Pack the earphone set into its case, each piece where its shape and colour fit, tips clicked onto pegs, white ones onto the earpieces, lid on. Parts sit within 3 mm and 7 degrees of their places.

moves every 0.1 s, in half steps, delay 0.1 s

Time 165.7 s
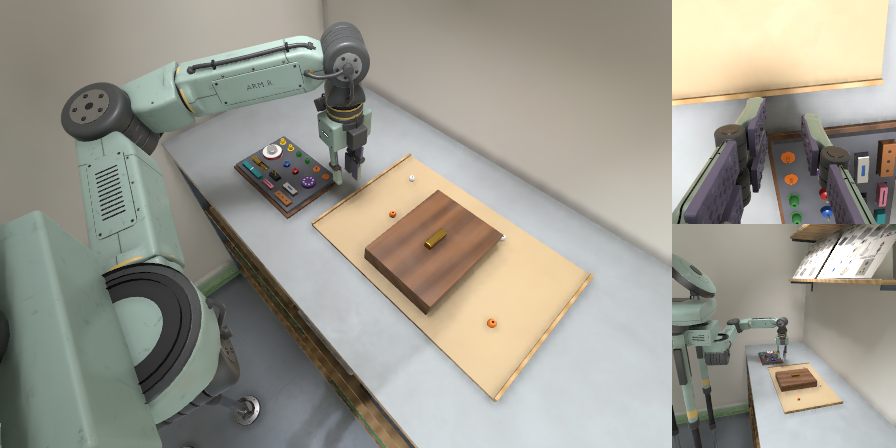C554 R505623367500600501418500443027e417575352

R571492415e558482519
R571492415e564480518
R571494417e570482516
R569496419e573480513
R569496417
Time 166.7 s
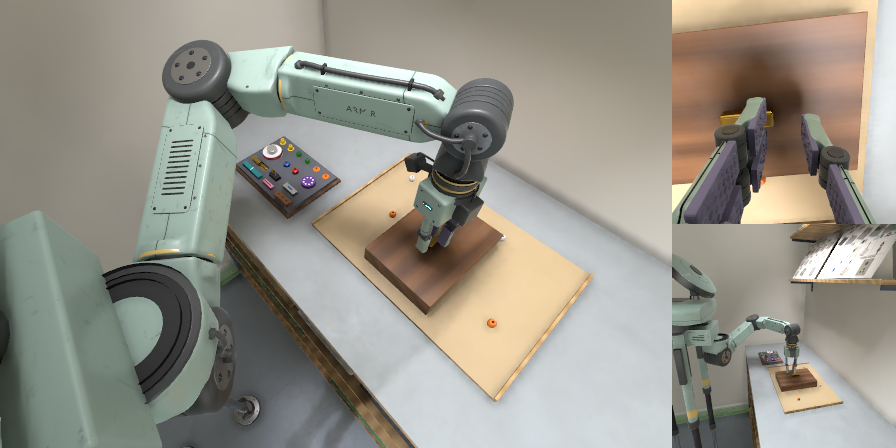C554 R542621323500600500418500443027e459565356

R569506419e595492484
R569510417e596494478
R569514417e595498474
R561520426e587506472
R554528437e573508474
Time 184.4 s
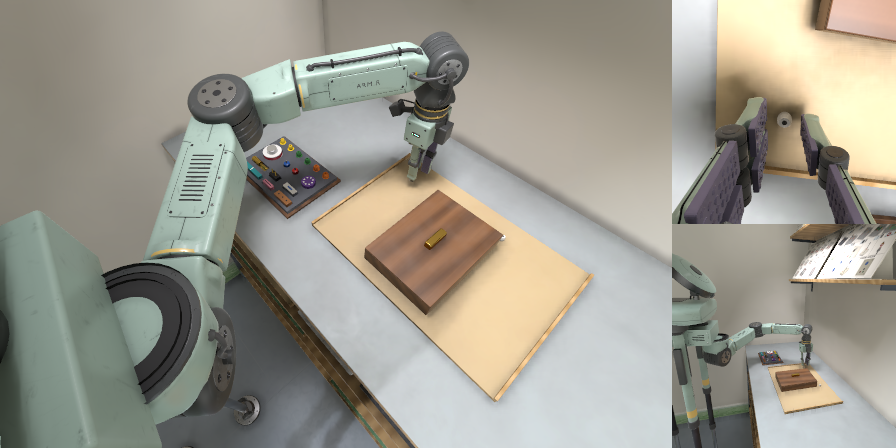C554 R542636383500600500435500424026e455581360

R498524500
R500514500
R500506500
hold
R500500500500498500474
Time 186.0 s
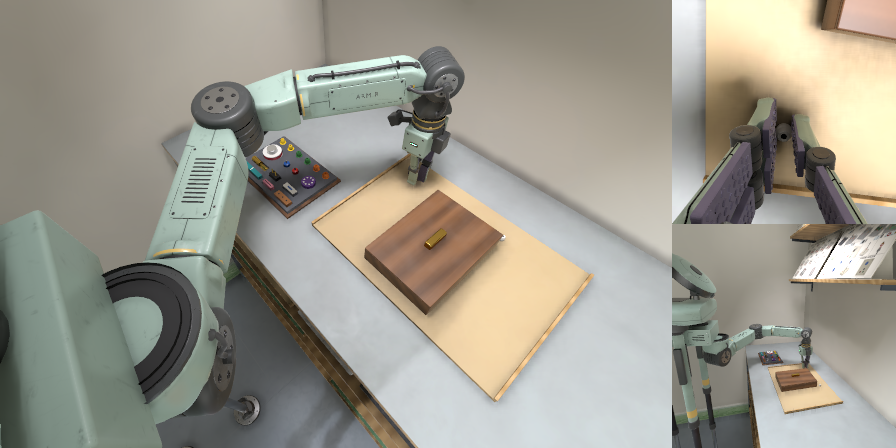C554 R542639383500600500436500423011e454583361

R481462503e484472496
R463460507
R431464512
R407472515
R392478518e407488486
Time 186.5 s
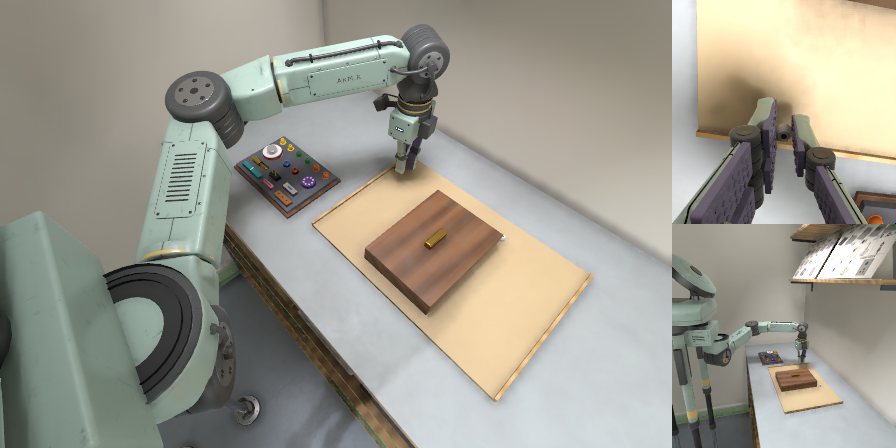C554 R529630385501600500436501423011e442577359

R388484520
R386488520
R388494518
R388496520e416496467
R388498520
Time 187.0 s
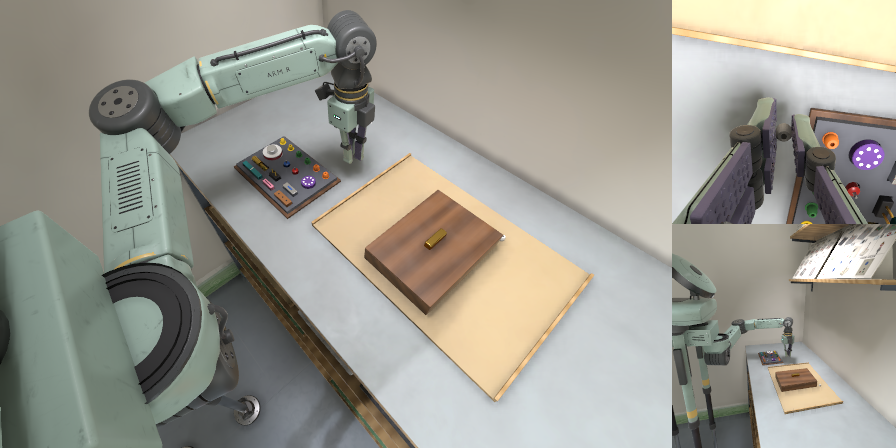C554 R499627390501600500436501423011e417577352

R384500519
R388506518
R396510519500500502500e435508460
R409516515e447506464
R438518509
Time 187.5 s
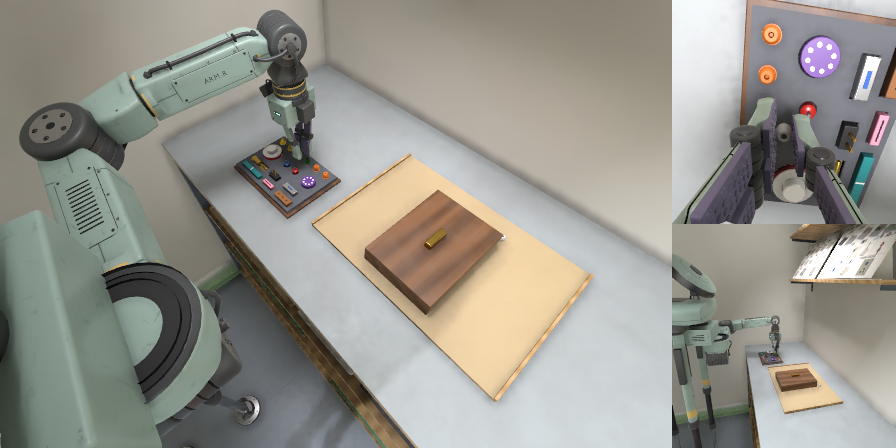C554 R471628395500600500436500423011e399579342

R467518505
R488512502
R496504501
hold
hold
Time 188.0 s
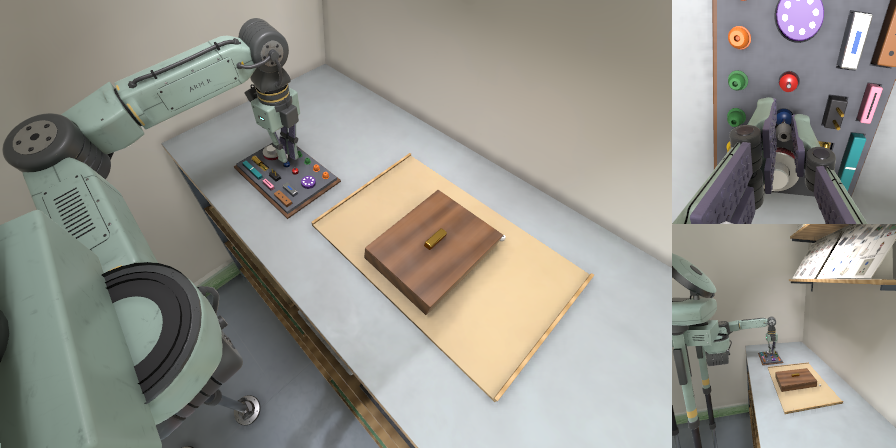C554 R466631395500600500436500423011e396581340

R500506500
R500510500
R500514500500502500500
R500516500
R500520500
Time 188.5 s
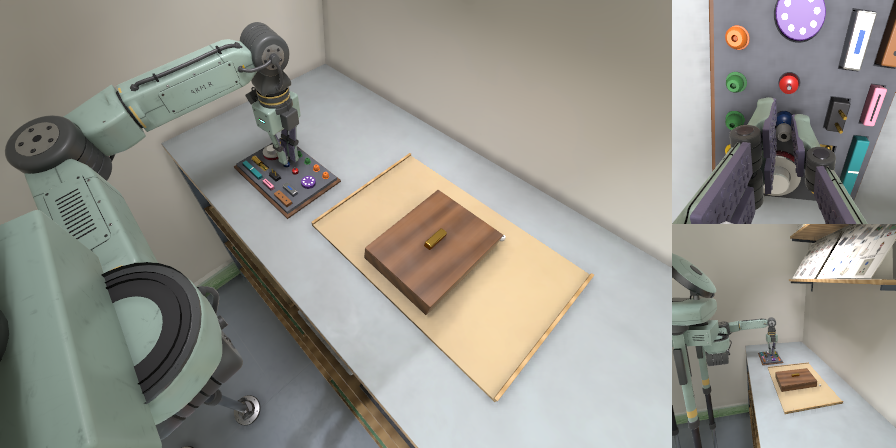C554 R466633395500600500435500424011e396582340

R500522500
R500520500
R500514500
R500504500
R500500500
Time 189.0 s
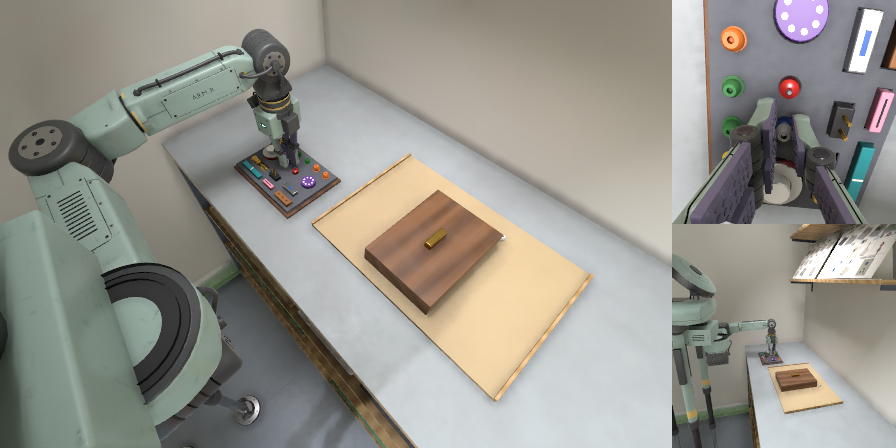C554 R466635395500600500435500424011e396583340

hold
R500500500
hold
hold
R500500500500500500510
R500500500500500500506
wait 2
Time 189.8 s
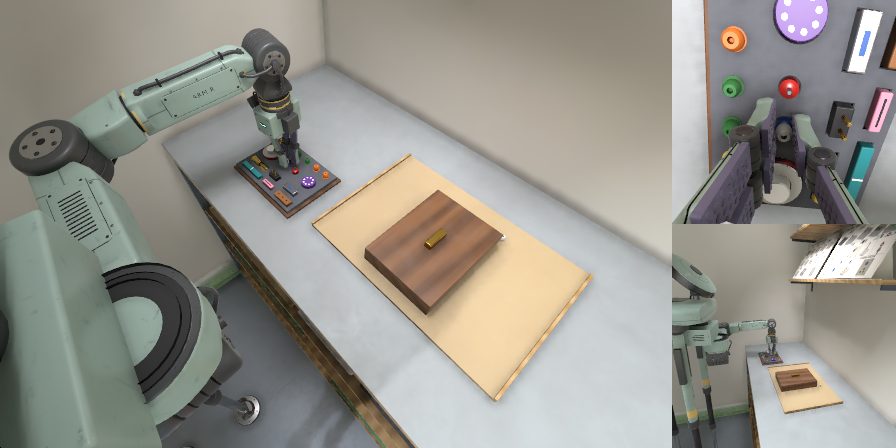C554 R466635395500600500435500424017e396583340

R500494500
R500482500
R507472497500498500500e506478501
R520468491500496500500
R541470480500494500508
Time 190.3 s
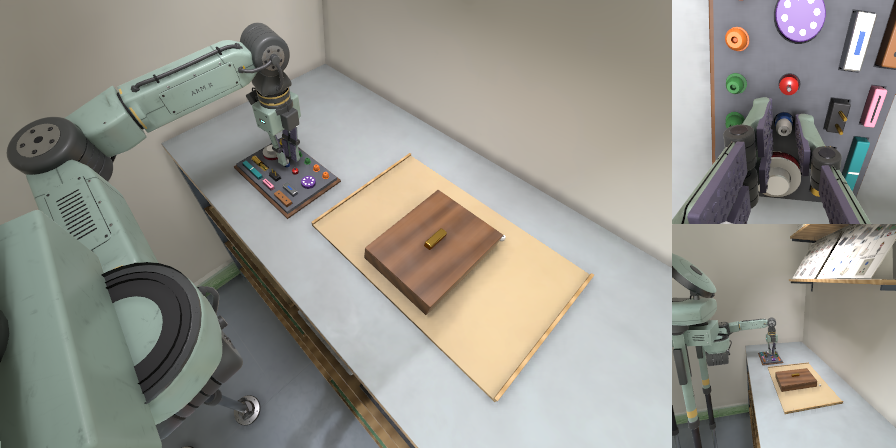C554 R467631395500600500436500423018e397580340

R569474468500492500500
R587482460500490500500e543480527
R598486454500488500500e552478530
R600488452500486500500e562480533
R604490453500486500500e568484534
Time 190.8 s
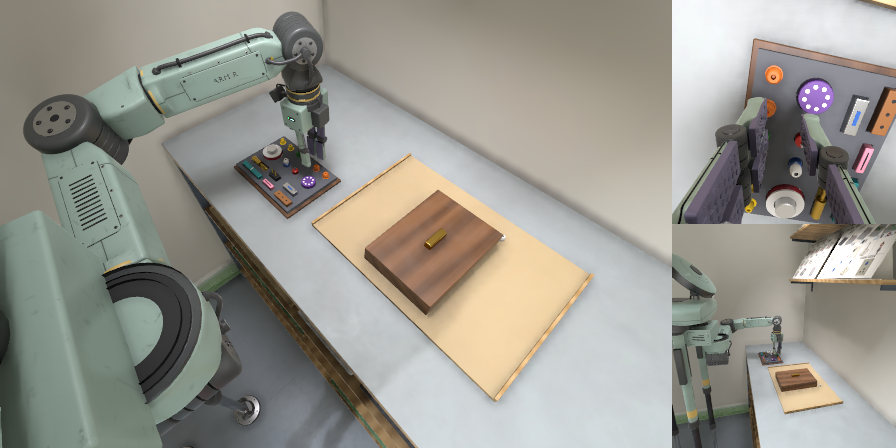C554 R488626385500600500443500418026e409575347

R602492452500488500500e568482530
R600494452498488498500e573488529
R598496454498488498500e575488525
R600498454500486500500e581490524
R600498452500486500500e586486519
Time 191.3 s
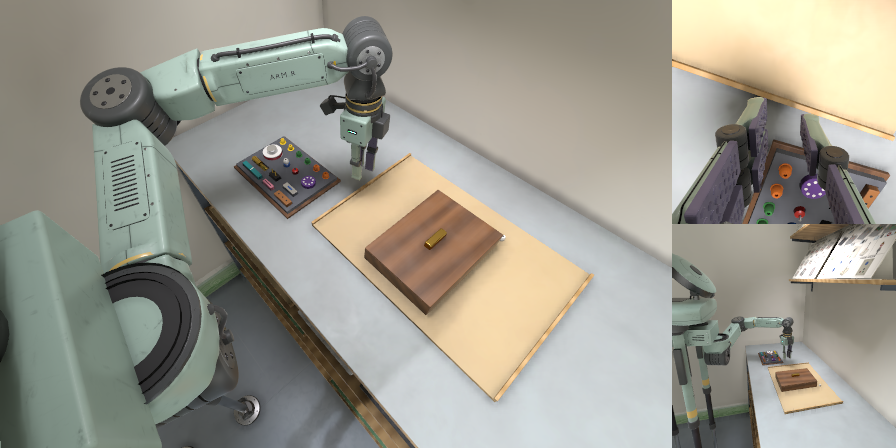C554 R515624373500600500453500411026e429571355

R600498452500488498500e589488515
R600500452500488498500e589492511
R602500452500486498500e594494508
R602502452500486500500e597496502
R600502454500488500500e598496496
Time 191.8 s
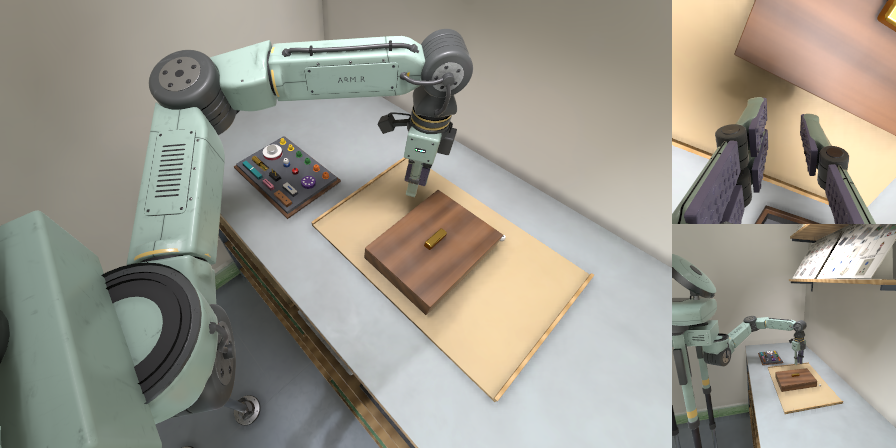C554 R542624360499600500465500406026e455569358

R600504452500488498500e598498490
R600506452500488498500e597500484
R600508452500488498500e598506480
R600510454500486498500e597506474
R589514459500488498500e587508472
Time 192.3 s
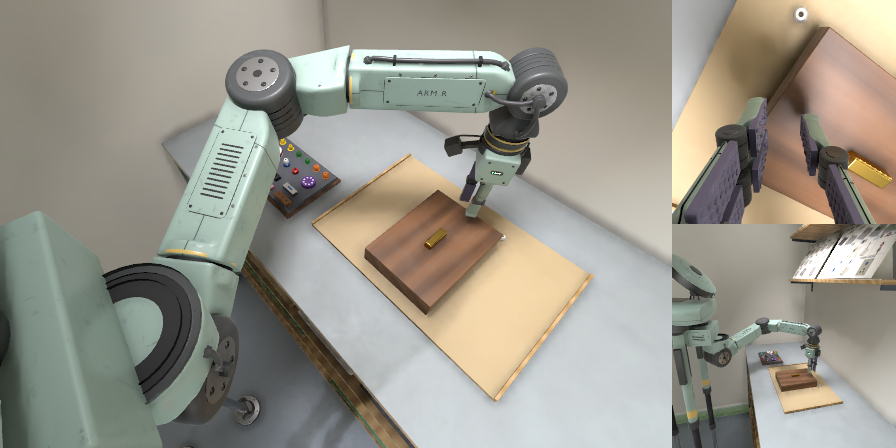C554 R568625348499600500476499403026e481569353

R576518465500490498500e577512473
R552520475
R526522488502496498500
R508518497
hold
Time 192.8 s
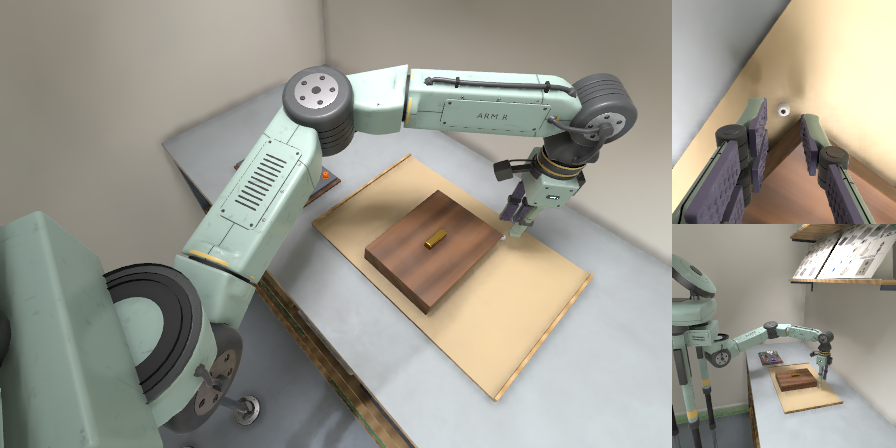C554 R583630341499600500483500401026e493572349

hold
hold
hold
hold
R500516500
R500532500498502500500
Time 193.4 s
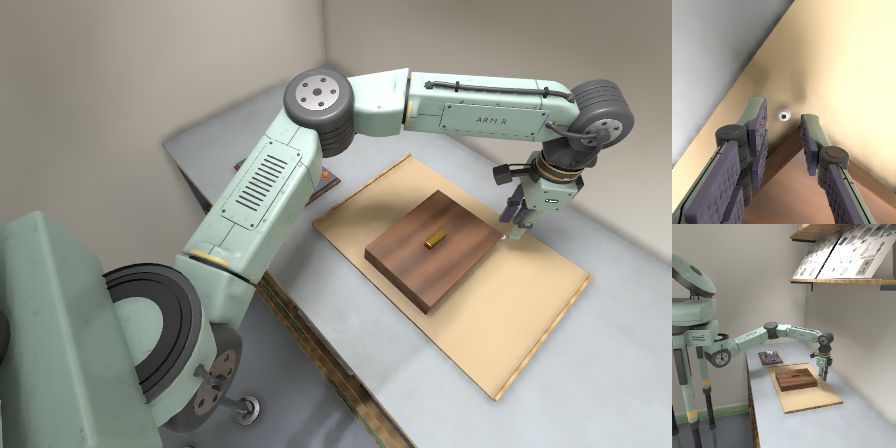C554 R583631341500600500483500401026e493573349

R500538502
R500534502
R498524500
R500514500e500500500
R500506500
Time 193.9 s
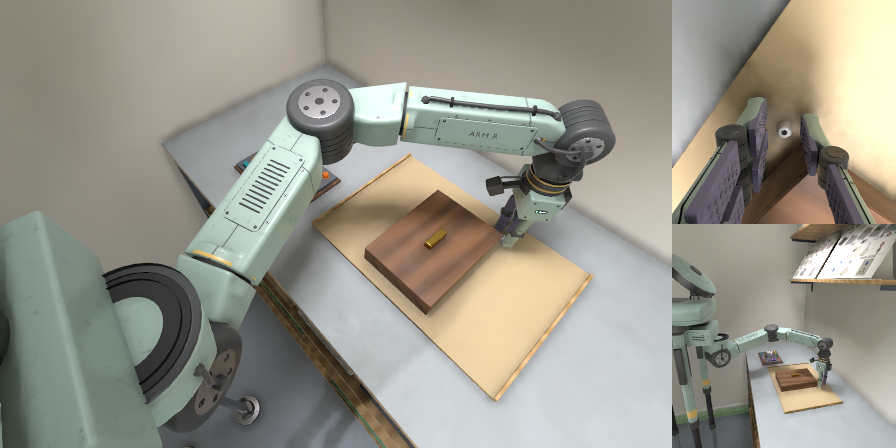C554 R583639341500600500482500402026e493577350

hold
R500500500
R500500500500500500475
hold
hold
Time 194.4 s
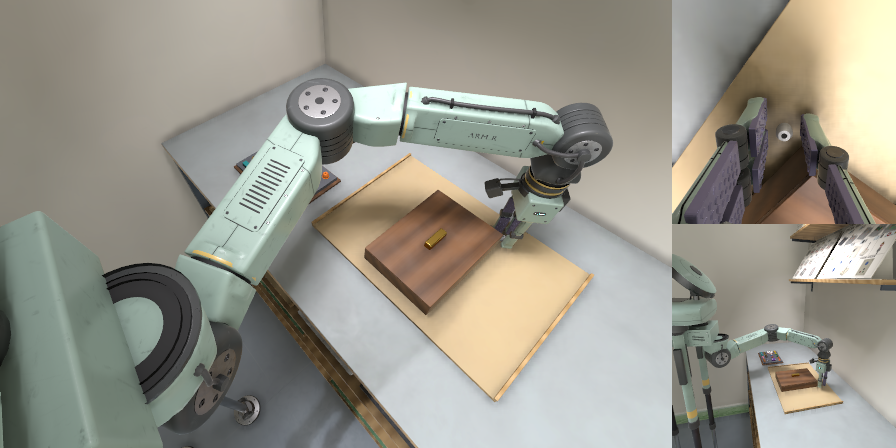C554 R583640341500600499482499402021e493577350

hold
hold
hold
hold
hold
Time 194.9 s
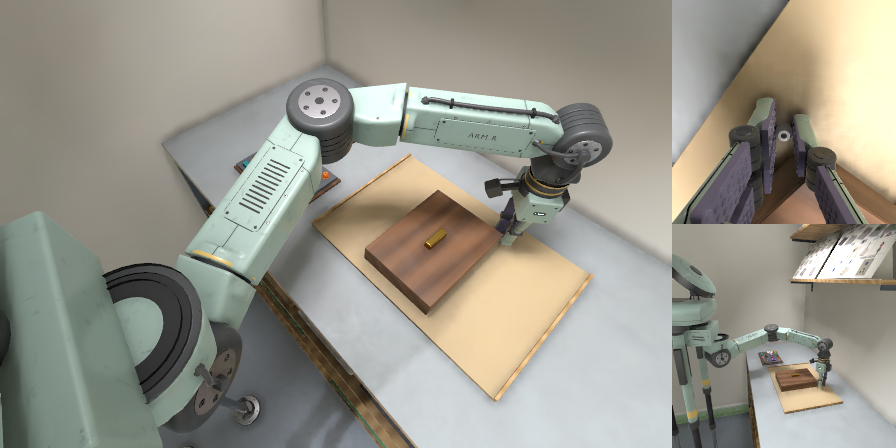C554 R583640341500600499482499402012e493577350

hold
hold
R500488500
R500472500
R500450500
R498436502
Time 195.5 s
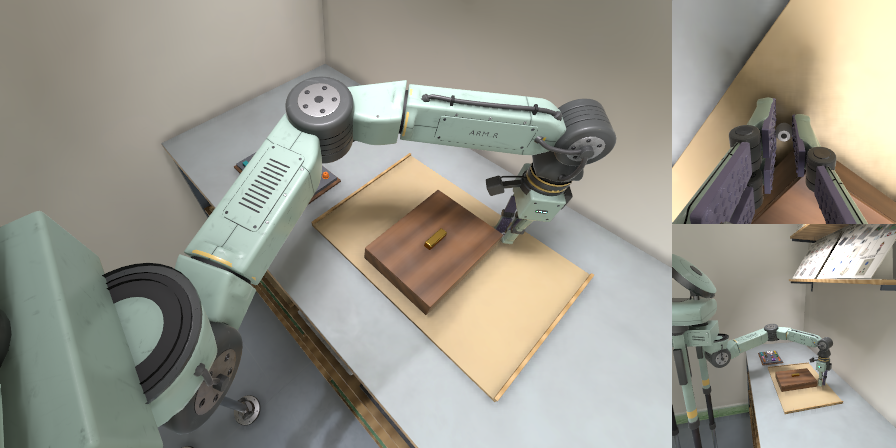C554 R583636341500600500482500402012e492574350

R483436508e486464498
R463446517
R435462529500502500500
R416472538e415482526
R405482543500504502500e405484524
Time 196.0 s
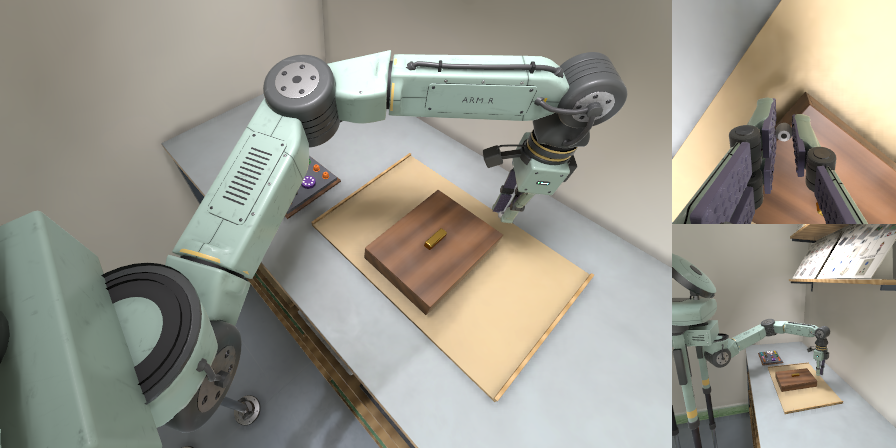C554 R573622346501600500481500402012e480567353

R398488546500504502500e402490522
R401494544498504502500e400498518
R398498546e399500511
R401502544500504502500e404504506
R398504546e401506502
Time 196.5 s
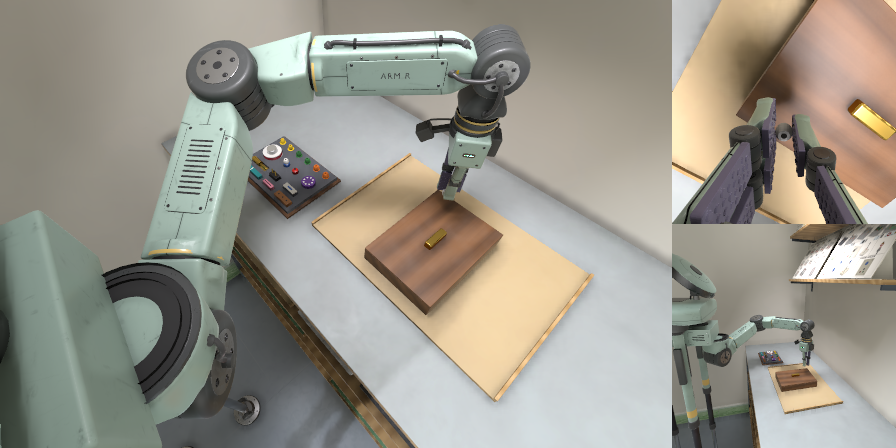C554 R546619357500600500478500402012e453566357

R398504546500504502500e404506496
R396506545500504502500e404510492
R401508544e409512487
R402510544500504500500e416516483
R398512546e412514477
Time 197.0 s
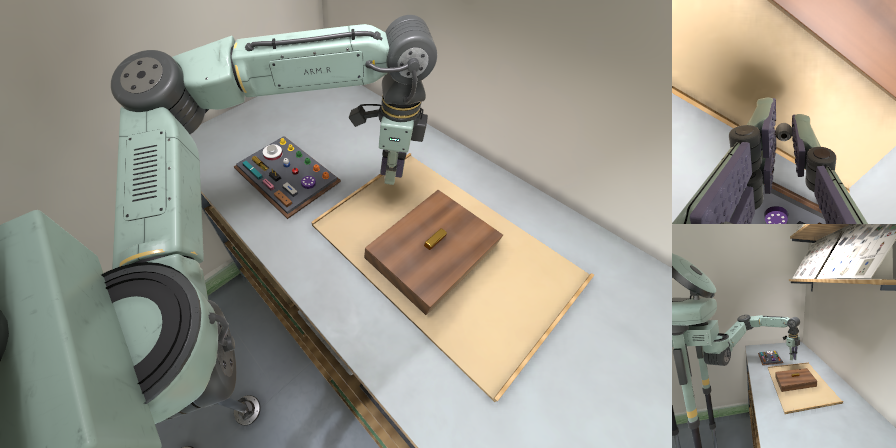C554 R522621368500600500475500403012e433568355

R398510546500504502500e417514474
R401512544500504502500e425516473
R401516544e429520471
R401518544500502500500e432518468
R402520544500504500500e438518467
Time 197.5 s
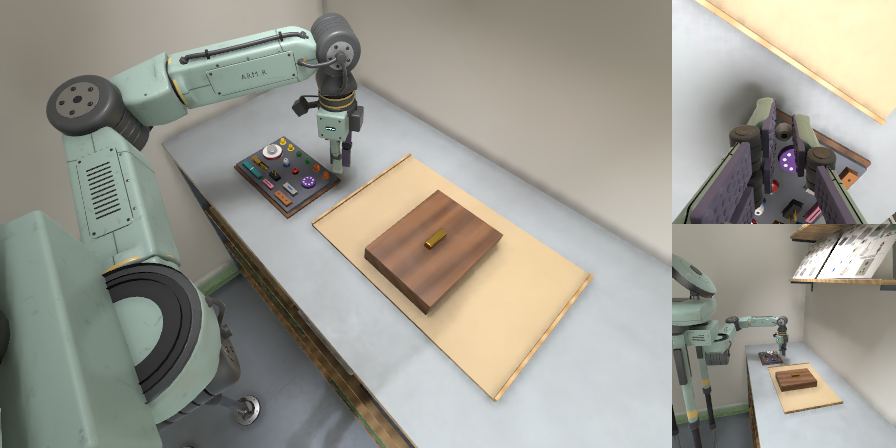C554 R493624381500600500472500404012e407574346

R409522541e448518470
R422522533500502502500e459518476
R446522522e474514484
R470520514
R489512506
